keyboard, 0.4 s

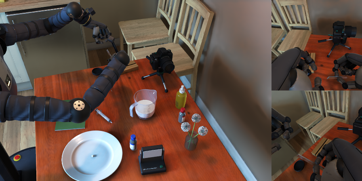R -132 807 1115, -65 62 45, 65 13 75, 0, tips 18 37 106, 19 52 108, 6 43 71, -10 41 64, -22 39 57. L -164 736 1155, 25 89 -37, -65 -13 -75, 8, tips 17 -31 107, 18 -63 107, 6 -44 75, -10 -40 66, -22 -39 59. Base. Camera 1782, -1 68 74, 100 1 0

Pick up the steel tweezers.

R> r1 L> d4 f8 s5
